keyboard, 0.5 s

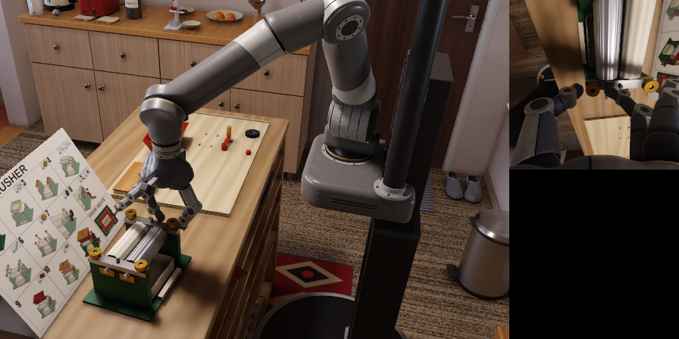R -166 727 935, 0 100 0, -91 0 41, 37, tips 0 -32 176, 30 122 160, 0 29 178, -30 125 157. Base. Camera 877, 2 53 85, 100 -4 0

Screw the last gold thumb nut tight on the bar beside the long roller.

> s1 q61
